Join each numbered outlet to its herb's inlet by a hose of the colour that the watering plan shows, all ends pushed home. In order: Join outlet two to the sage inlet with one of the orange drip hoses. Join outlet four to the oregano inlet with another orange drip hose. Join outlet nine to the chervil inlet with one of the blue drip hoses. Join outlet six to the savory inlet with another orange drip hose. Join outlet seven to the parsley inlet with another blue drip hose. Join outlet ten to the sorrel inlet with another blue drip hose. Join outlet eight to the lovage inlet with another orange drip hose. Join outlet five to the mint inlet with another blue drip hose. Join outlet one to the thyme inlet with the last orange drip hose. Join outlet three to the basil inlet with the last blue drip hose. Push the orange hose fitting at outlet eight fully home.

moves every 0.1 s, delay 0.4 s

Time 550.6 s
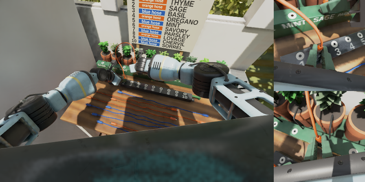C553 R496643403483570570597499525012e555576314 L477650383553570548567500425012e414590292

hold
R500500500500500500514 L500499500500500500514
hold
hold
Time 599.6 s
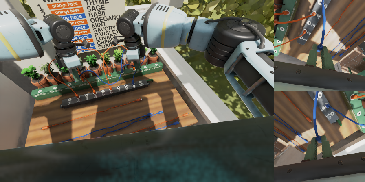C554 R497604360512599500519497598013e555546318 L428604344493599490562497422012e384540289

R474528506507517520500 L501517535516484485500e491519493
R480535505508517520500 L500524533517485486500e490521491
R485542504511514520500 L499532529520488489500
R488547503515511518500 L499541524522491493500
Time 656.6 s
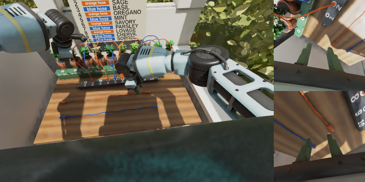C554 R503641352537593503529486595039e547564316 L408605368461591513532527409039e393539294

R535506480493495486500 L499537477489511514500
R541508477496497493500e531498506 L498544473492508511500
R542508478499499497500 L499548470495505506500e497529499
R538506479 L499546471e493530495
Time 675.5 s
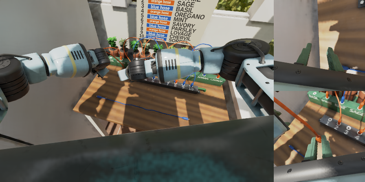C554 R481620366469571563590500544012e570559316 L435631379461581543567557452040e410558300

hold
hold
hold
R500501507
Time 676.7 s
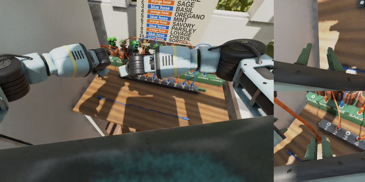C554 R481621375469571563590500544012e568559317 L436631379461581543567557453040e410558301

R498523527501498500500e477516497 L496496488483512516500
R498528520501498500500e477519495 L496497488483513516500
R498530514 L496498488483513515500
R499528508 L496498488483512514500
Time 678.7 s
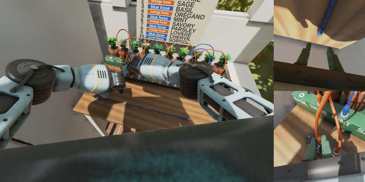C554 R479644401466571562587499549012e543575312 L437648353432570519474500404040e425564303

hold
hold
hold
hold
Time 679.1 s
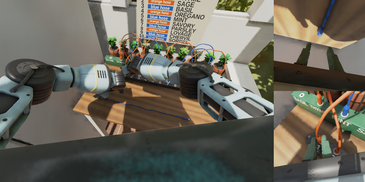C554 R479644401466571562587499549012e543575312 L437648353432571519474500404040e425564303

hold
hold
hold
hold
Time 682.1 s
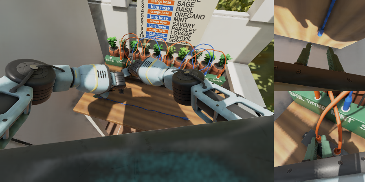C554 R479650402466571562587499549012e537580309 L437648353432571519474500403040e425564302

hold
hold
hold
hold
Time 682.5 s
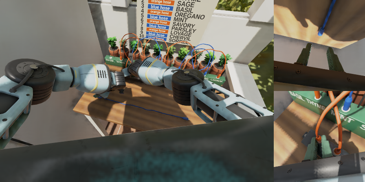C554 R479650402466571562587499549012e537580309 L437647353432571519474501403040e425564302

hold
hold
R501498498 L499500500
R505492491e525485512 L498500498
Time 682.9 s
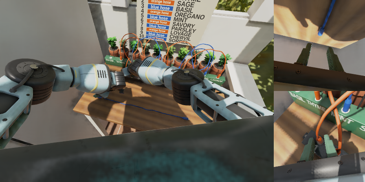C554 R479649402466571562587499549026e537579310 L437647353432571519474501403040e425564303

R509488486e536479515 L497500497
R512487482499500499500e537480513 L496500497
R517487474497498496500e540479510 L495501497499499500500
R523485467495495492500e541473509 L493500496500498500500
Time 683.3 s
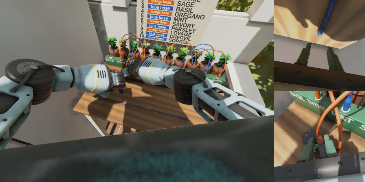C554 R480649401466571562587499549026e539579310 L436648353432571519474500403040e425564302

R525487463492492487500 L492499495500498500500
R525493463488490482500 L491501493500498500500
R526494464486489480500 L490500493500497500500
R527496464486488479500 L488500492500497500500
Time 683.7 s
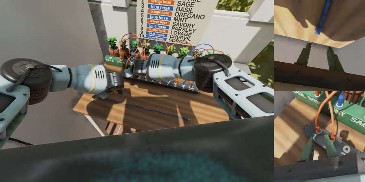C554 R486643392468574560586496550026e555570315 L434648351432571518475500403040e423564302

R528499465486488478514 L487500491500496500500
R529501466486488478500e498483501 L486500491500496500500
R530503467486488478500 L485500490499496500500
R531504469486488478500 L485500490500496500500
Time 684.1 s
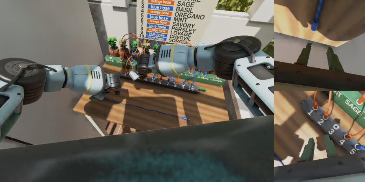C554 R497639376481589542576486563026e566558317 L430648348431571516478500402040e419563302

R531506469486488479500 L486501490500496500500
R531506469486488479500 L487500491500496500500
R524505476489491483500 L490500494500497500500e494496499
R511503488494496491500 L495500497
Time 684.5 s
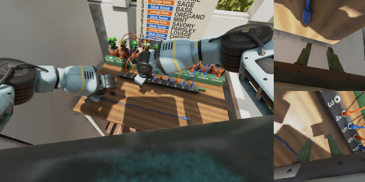C554 R509640362505597523558478579040e566550318 L424648345430571511484500401040e414562301

hold
L501500500
hold
hold
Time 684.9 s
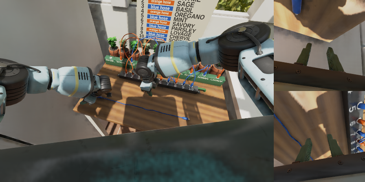C554 R520642351528596509540480589040e565550318 L419648341430571508489500401040e409561300

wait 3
B500500495
R500500499 B501500481
B502501463
B502501449
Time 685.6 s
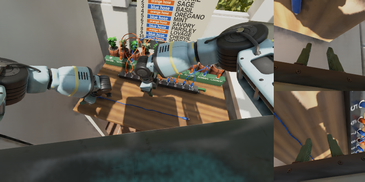C554 R520642350529595507540481590040e564550318 L419648341430571508489500401040e409561300

B502501444
R500500500 B502501450
B501501464
B501501483
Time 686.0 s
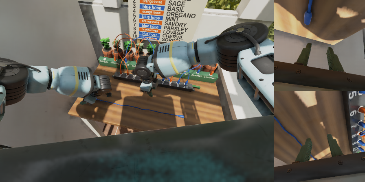C554 R520642350529595508540481590040e562550319 L419648341430571508489500401040e408561298

hold
R499500500
hold
hold
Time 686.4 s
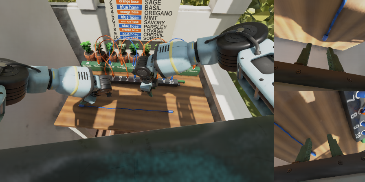C554 R520642350529595508540481590040e563550318 L419648341430571508489500401040e408561299

hold
hold
R513503487494495491500 L495500497500499500500
R527506475489490483500 L491500494500498500500
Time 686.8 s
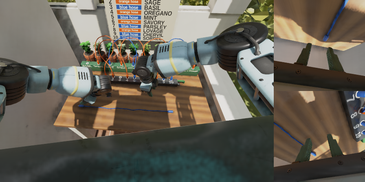C554 R520642350529595507540481590040e564550318 L419648341430571508489500401040e409561300

R532507470487489479500 L490500493500497500500
R532506470487489479500e495514500 L492500494500497500500
R533506470487489480500e497516499 L493500495
R533507470488490481500 L494500496500499500500
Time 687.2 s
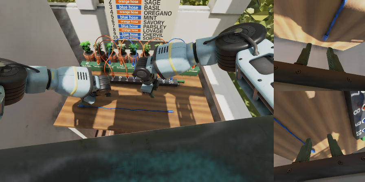C554 R524643346537593503534483593040e563550318 L418648341430571507490500401040e408561300

R529505474492492486500 L494499497500499500500
R524505478495496493500 L495501496
R514502488498499497500
hold
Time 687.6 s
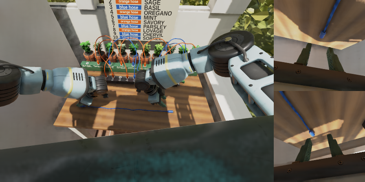C554 R538646333563578495514495599040e561555318 L414648338430571505493500400040e405560299

L500501500
hold
R500500500
hold
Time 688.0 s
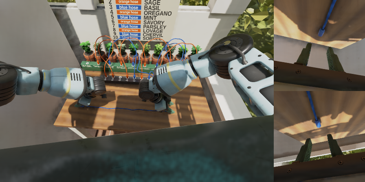C554 R546647326571571494508500600040e563557318 L413648337429571505494500400040e403560298

hold
R501500500
hold
hold
hold
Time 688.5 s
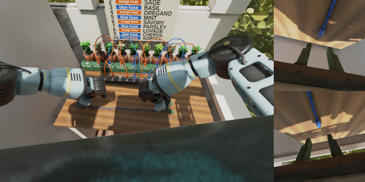C554 R546647326571571494509500600040e563557318 L413648337429571505494500400040e403560298

R500508502500500500484 L500508501500502500484e500509499
R500517503500501500500e498516499 L500517502500503500500e499518497
R500521503e501523497 L499521502500503500500e501519497
R500518502e501519497 L499518502
R500515501 L501514501
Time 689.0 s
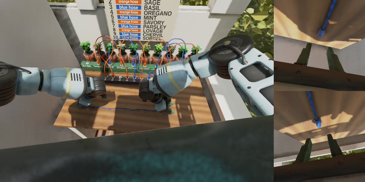C554 R546647326571571494509500600040e563557318 L413648337429571505494500400040e403560298

R499513499 L501513499
R500508500 L499508500
R500505500 L499505500
L500503500
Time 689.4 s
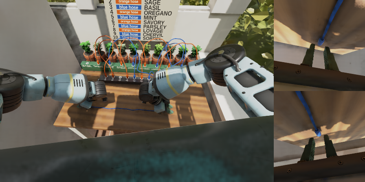C554 R546655327571570493510500600024e563564316 L413655338430571507490500400024e404567297

R500502500 L500503500
hold
hold
R500502500500500501476 L500503500500500500476
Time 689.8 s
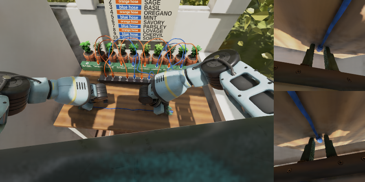C554 R546659327571570493510500600024e562567316 L413659338430571507490500400024e405570297

hold
hold
hold
hold
hold
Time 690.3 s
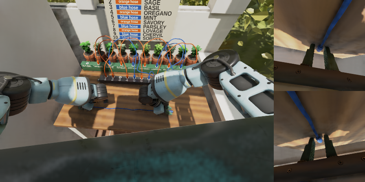C553 R546659327571570493510500600024e562568316 L413659338429570507490500400018e406570297

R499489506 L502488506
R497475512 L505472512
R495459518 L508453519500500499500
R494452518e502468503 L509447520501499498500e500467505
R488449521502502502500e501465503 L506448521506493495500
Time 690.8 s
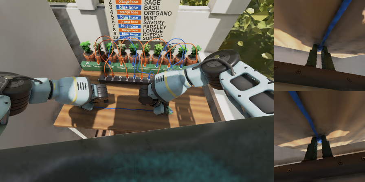C553 R546658327570571493510501600012e562567316 L413659338429570507490500400012e406570297

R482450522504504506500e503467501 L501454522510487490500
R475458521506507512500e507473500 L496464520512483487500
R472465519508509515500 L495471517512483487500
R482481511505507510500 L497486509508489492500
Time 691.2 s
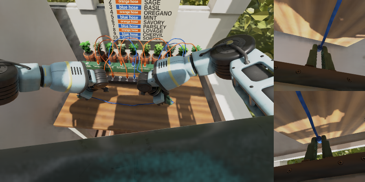C554 R544640334570571493510500600012e564557318 L416639346431572508491503400012e405559299

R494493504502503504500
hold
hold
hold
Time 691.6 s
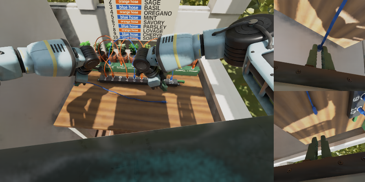C554 R533623343556583494521493597002e566545318 L415624354443582505517518403012e399550297

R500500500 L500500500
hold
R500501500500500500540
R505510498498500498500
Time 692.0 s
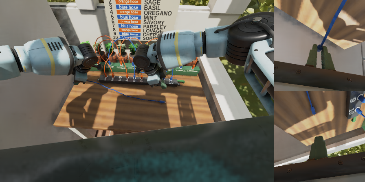C554 R533623343554584494522492597000e567544317 L415624354444582506518519404012e398550297

R510522496497500494500
R510537496495500491500
R505548498493500489500
R501547499494500490500
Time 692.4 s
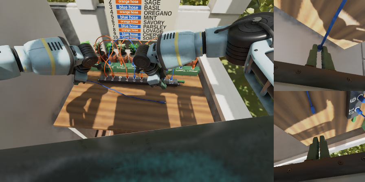C554 R533623343554584494522493597012e567544318 L415624354444582506518519404012e398550297

R500536499496499493500
R500520500498499496500e484515497
R500508499e492504499
hold
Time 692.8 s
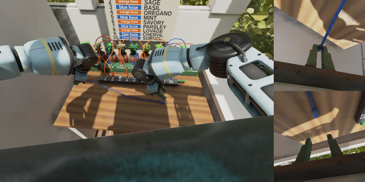C554 R536640342565574486522498598040e560556318 L415624354444582506518519403012e398550297

hold
hold
hold
hold
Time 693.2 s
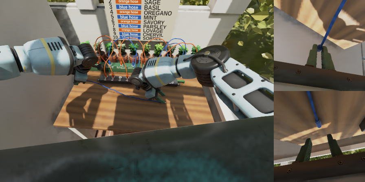C554 R536647341569570485521500598040e552564316 L415623354444582506518519404012e398550297

R501508502500500500484
R501515504
R500519503
R500518502
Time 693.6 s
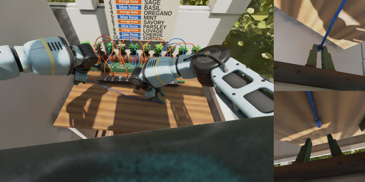C554 R536647341569571485521500598040e552564316 L415624354444582506518519404012e398550297

R500516500
R500512500
R500508500
R500505500
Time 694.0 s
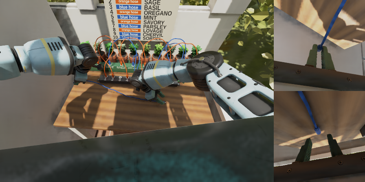C554 R537653343569570485521500598040e550568315 L415624354444582506518519403012e398550297

R500503500
hold
hold
R499500500500500500476
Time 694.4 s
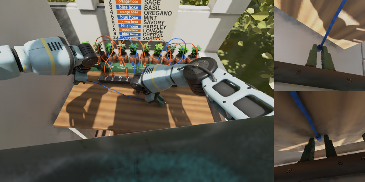C554 R537658343569570485521500598024e548573314 L415624354444582506518519404012e398550297

hold
hold
hold
hold
hold
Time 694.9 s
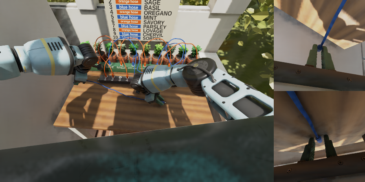C554 R537658343569570485521500598017e548573314 L415624354444582506518519404012e398550297

R501485504 L497493510
R501469509 L495487520501499499500
R501453515e508467508 L493484527504496497500
R499447517e505464507 L492487529507492494500
R489442519e496467504 L492490525510489491500
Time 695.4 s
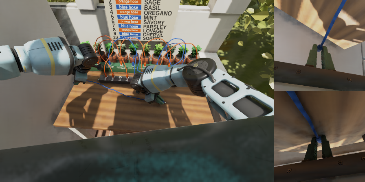C554 R537658343569571485521500598012e548573314 L415624354444582506518519404012e398550297

R478446517500501501500e486473501 L493495520512487490500
R464453515503503505500 L493497517512485489500
R454463513507506510500 L493499517512484488500
R453472511509509515500 L492500518511484489500
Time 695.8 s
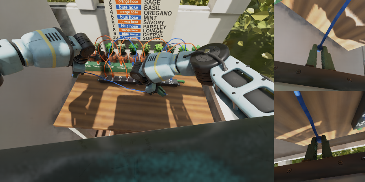C554 R537640348569571486521499598012e551561317 L412618365447585506525523406012e401549298

R456478509510511519500 L492500518511484490500
R458481509510513521500e500485500 L494501517511484490500
R457482508508514522500e501487500 L493501517511484489500
R456481508507514522500e500490500 L492503517511483490500
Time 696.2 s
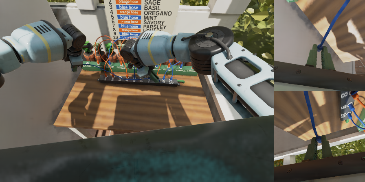C554 R522620356562577486526497597012e544551317 L410616373460591511549532419012e400550298

R456482508506515521500e499493499 L491504517511483490500
R457482509507516521500 L493504516512484491500
R460485508507515519500 L492504514512485492500
R475490505504509512500 L495503509508491495500
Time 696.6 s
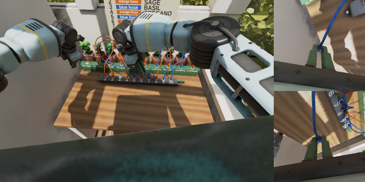C554 R503611360535593489545494589012e542545317 L406616381472594517572533439012e400552298

hold
R499500500
hold
hold
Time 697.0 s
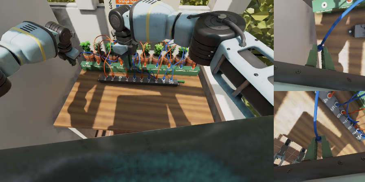C554 R485604363504600495565501576012e542543316 L403618387480594527589529465012e400555297

hold
R500501500
hold
R500501500
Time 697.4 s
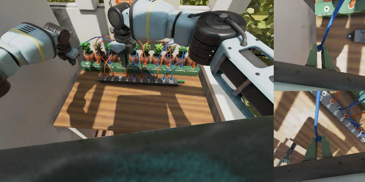C554 R483603364500600496567503574012e542543316 L403619388480594529590529467012e399555297

R500500500501500500500
hold
R500500500
hold
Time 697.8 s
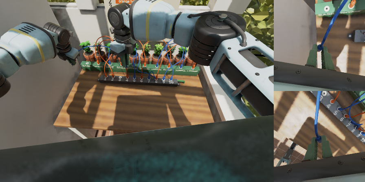C554 R483603364500600496567503575012e542543316 L403619388480594529590529467012e399555297

B506495500
B515487500
B523479500
B528474500
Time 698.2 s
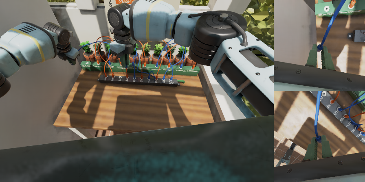C554 R483603364500600497567502575012e542543316 L403618388480594529590529467012e399555297

B528474500
B523478500
B514487500
hold
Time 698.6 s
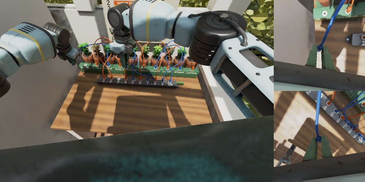C553 R483603364500600497567502575012e543543317 L403618389481594529590529467012e400555298

hold
hold
hold
hold
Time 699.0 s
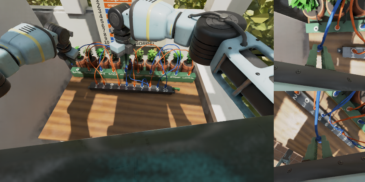C554 R482603364500600496567503575012e541543315 L402619388480594528590529467012e399555296

hold
hold
hold
hold
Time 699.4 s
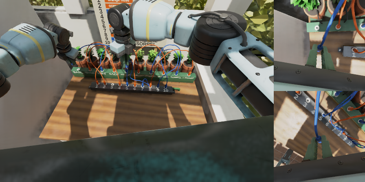C553 R483603364500600497567502575012e542543317 L403618388481594529590529467012e400555298

R482499505504507507500 L498503506506494496500
R465500510509515514500 L495505511512488493500
R461509512512517517500 L493506513515486492500
R465518513514516517500 L493507513516486491500
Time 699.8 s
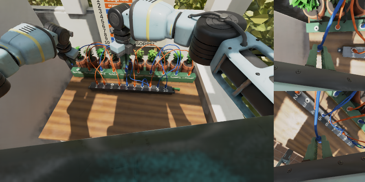C554 R483603364500600497567502575012e542543317 L403618388480594529590529467012e399555297

R472528513515516516500e507513502 L494508512516486491500
R477534512516516516500e507514502 L494507512516487491500
R482540510518512514500 L493508512516487492500
R485544507521509510500 L494511511515488492500
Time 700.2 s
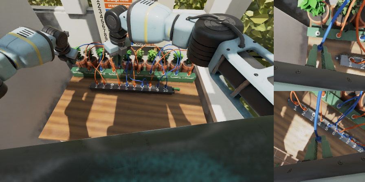C554 R472604368485598509578506563012e542545317 L401620392483590539596524484012e396557295

R489548504522505506500 L493517512514490493500
R491550502520501502500 L492523514513492494500
R494545502514500500500e485532492 L494526512508496497500
R496535501508500500500e487525492 L496523508504499499500
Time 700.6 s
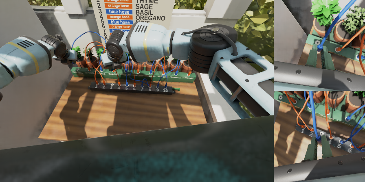C554 R462618373470588538588510547012e544551317 L398623397485581556599512509012e391562292

R498519500 L498513504
R500507499501500500500
hold
hold
